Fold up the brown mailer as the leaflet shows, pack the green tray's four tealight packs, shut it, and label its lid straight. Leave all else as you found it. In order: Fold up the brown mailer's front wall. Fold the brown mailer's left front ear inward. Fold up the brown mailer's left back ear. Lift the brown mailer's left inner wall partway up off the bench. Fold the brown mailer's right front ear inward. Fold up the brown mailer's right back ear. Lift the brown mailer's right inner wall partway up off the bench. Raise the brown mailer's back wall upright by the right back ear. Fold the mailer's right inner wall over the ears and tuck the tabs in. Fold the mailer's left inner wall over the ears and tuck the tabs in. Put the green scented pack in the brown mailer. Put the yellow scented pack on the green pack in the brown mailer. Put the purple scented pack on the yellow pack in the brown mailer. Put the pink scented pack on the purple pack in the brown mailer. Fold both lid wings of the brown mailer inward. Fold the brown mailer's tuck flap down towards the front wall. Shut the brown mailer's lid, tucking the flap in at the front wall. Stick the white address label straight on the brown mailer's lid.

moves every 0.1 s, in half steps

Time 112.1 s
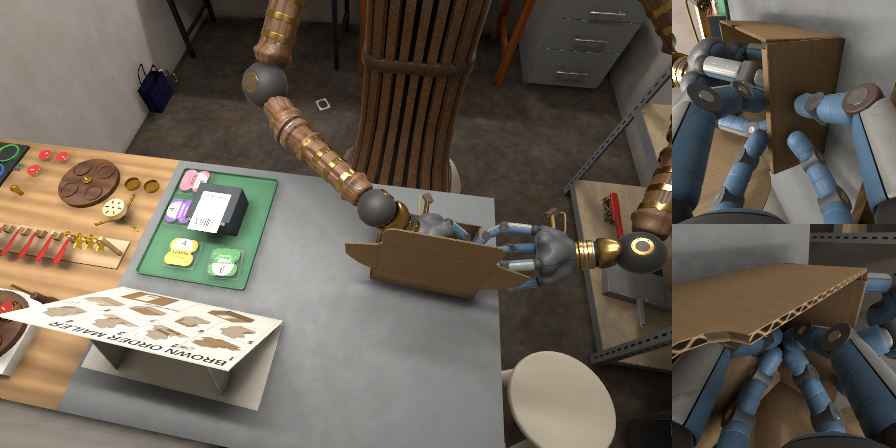C560 R570714338577560481525443422008t500484679i511499677m498512677r484500678e451656432 L579703336412545518545564562042t500528678i534498679m503466679r476495674e684633411

R512502507502498501500i524507509m507522509 L475516516t500503502i497503500m497502500r494502506
R500504509502498504500i525507509m508523509 L478520515t500504502i496503500m496503499r492503506
R492504509502498505500i524506509m507523509 L479522513t500504502i495504499m495504499r490504507
R485504510502500505500t500497502i522504508 L481524512t500503501i494505499m494505499r487505508
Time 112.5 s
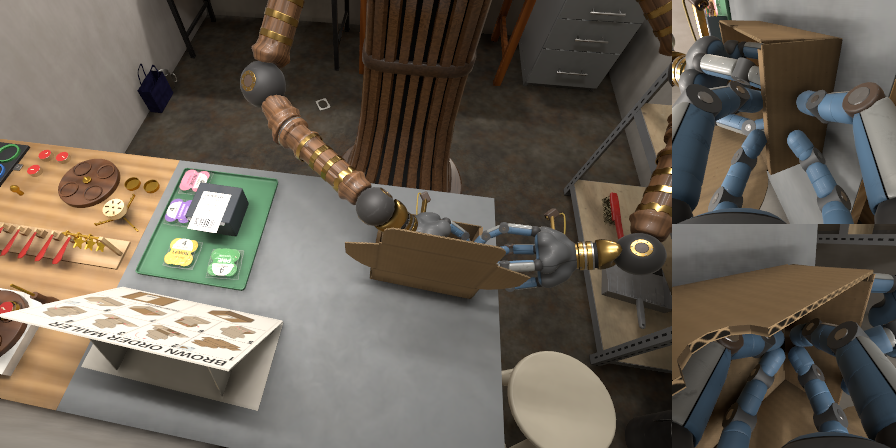C560 R568714339576563482527445421015t500487677i521504681m502521682r486502678e450655432 L579704336412543518544565562048t500531679i536495680m504464680r476496676e683634411

R481504510502500505500t500496502i518502506 L484524512t500502500i492507498m493507498r486505507
R477506508502498505500i513501504m504511503r496497502e488488493 L487526511t500501500m492508498r486506507
R484506505502498505500t500494503i506499502m502505501r496496502 Lt500500499i490508497m491510497r487505505
R492506502i495498499m500499499r495496503 Li489509497m490512497
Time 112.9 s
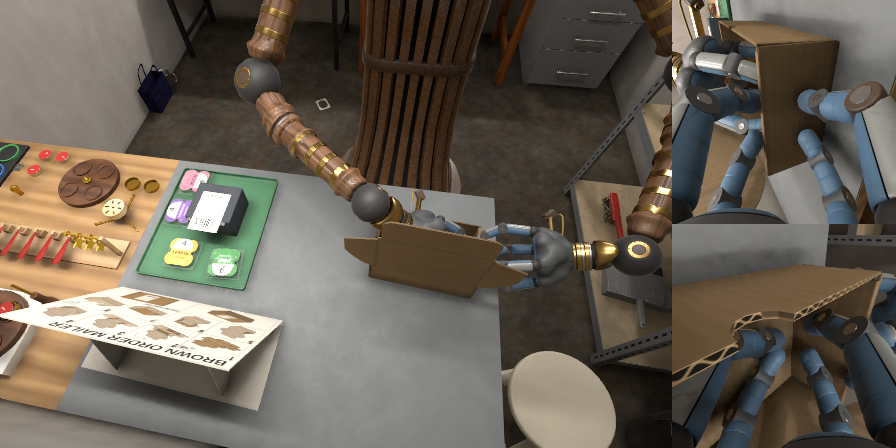C560 R564714340574565482529446421026t500487677i535505686m506533686r487502677e447653432 L579705337411542519544565562052t500533679i537493680m505462680r466502681e682636411

R496506502502500501500t500492504i485496495m496488495r494496503 L489518507499502486500i488510496m490513496
Ri483496494m495485494r494495503 L486514508498502476500t500499500i487511496m489515496r496500501
Rt500491505m496487495r493495504 L484510507495502472500i487512495m488516494r498499500e512450467
Rt500490505m498492497r492494504 L485506506495502472500i487512495m488517494r500499500
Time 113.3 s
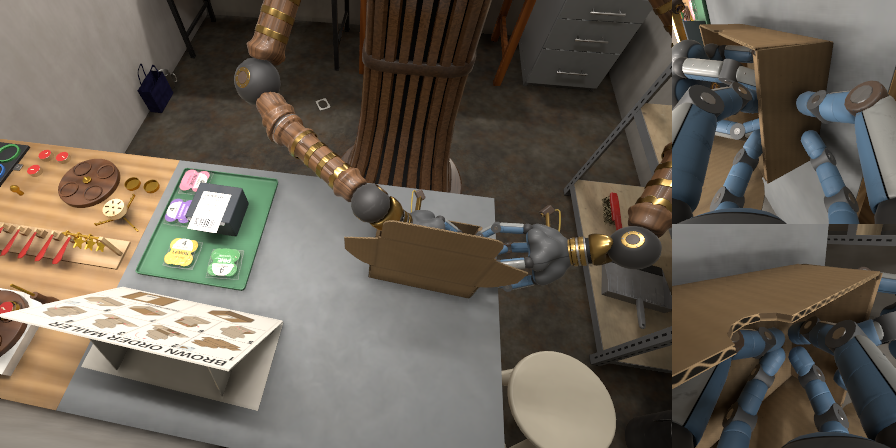C560 R564714340574565483529446421012t500487677i518500680m501519680r486501678e447653433 L577705337419556518554559560046t500531678i534497680m501465680r461503682e685629408

L487504507495500472500t500501502i487513495m489516494r503498499
Rt500490505i498500499r491495504 L490500506494500474500i488511494m490514494r504497498
Rt500489505i499500499 L493502505495500484500i489509495r505496498
Rr490495504 Lm494509495r506496497
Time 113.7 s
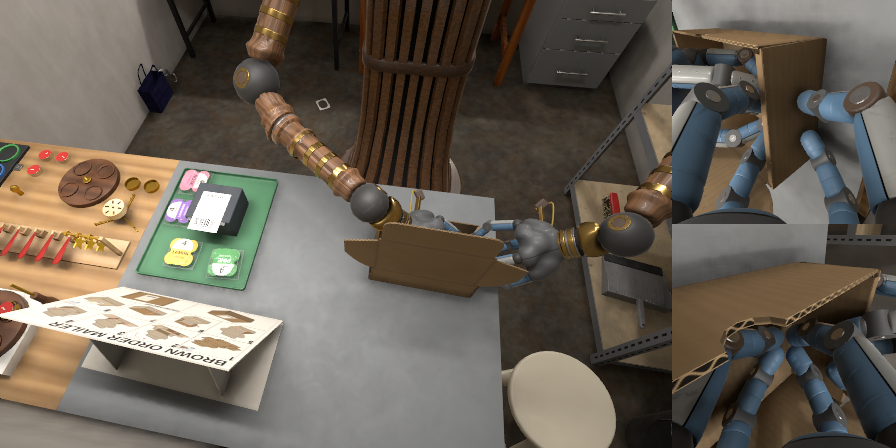C560 R564714340574565483529446421011t500486678i516500679m500516679r486500678e446653433 L576705337429569516563552557041t500532679i530503678m496472678r463503681e686617401

Rt500488505r490495504 Li492506496r507496498
Rr489495504 Li492505496m496507496r508495497
Rt500486505i501500500m500501500r488495504 Lt500502500i494505497m497505497r507495497
Rt500480505i507500500m500507500r481495504 Lt500508500i501504497m497498497r502495497
Rt500472504i512500500m500512500r473496503 Lt500516500i509504498m498490498r495495497
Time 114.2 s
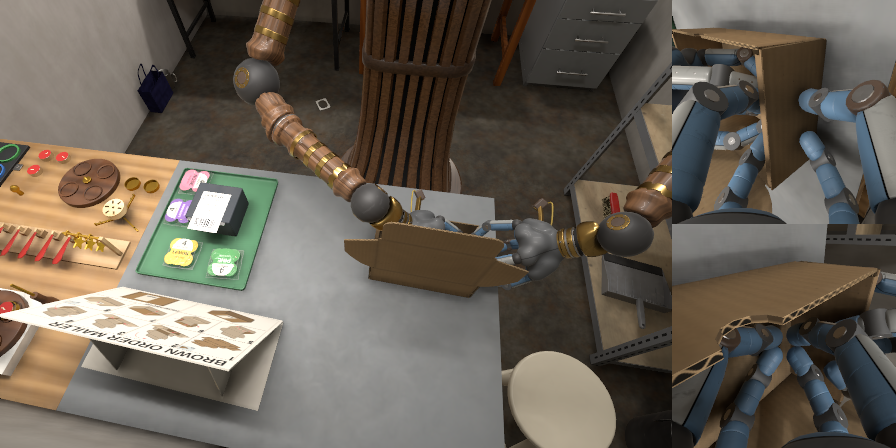C560 R564714340574565482529446421017t500483677i519500678m500519679r484499677e446653432 L576706337429569516563551558047t500536679i530503677m497470677r463501679e686617401

Rt500464504i517500501m500517500r465496503 Li512503499m498487499r493494498
Rt500458503i519500501m500519500r458497502 Lt500506500i513502500m499486500r492495499
Rt500458502i523501501m500521500r453496501 Li511501501m501489502r494500501
Rt500458502i530503500m501527500r449495499 Li509500501m502490502r498503501
